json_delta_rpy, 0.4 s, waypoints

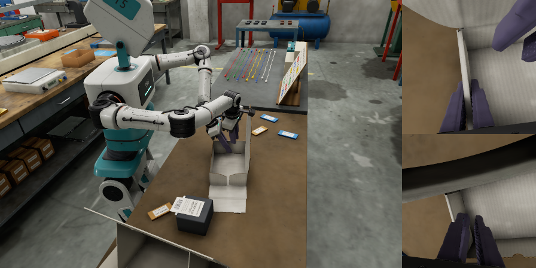R 522 23 928, 5 29 -96, -37 -88 -29, 20. L 494 80 828, 47 1 -88, 1 -100 0, 10. Base. Camera 539 -1128 1700, -13 83 -54, 99 12 -5

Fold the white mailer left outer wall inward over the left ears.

{"right": {"position": {"x": 2.3, "y": 43.1, "z": -6.9}, "rotation": {"roll": 2.4, "pitch": -3.4, "yaw": 15.2}}, "left": {"position": {"x": 0.0, "y": -0.2, "z": -0.1}, "rotation": {"roll": 0.1, "pitch": 0.0, "yaw": 0.1}, "grip": 0.07}, "base": {"forward": 0.1, "left": -0.1, "turn_left": 0.0}}
